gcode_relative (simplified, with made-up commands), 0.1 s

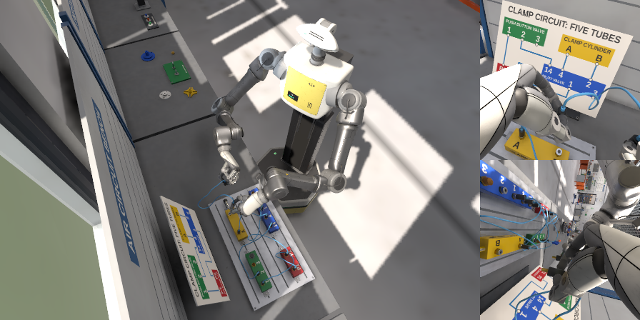R 708 -19 236, 83 17 -53, -17 98 4, 2, tips 18 38 121, 19 62 123, 7 49 67, -11 47 60. L 759 77 223, 12 -70 -70, -99 -17 0, 2, tips 18 -38 122, 19 -63 122, 7 -49 67, -11 -46 60. Base. Camera 1142 438 1406, -42 -35 -84, -64 76 0

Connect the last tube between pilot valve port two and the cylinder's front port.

T1 G91 G1 X0.0 Y0.0 Z0.0 A0.0 B0.0 C0.0 S0.1
T2 G91 G1 X-0.3 Y-5.4 Z-18.1 A0.3 B0.7 C0.5 S0.0
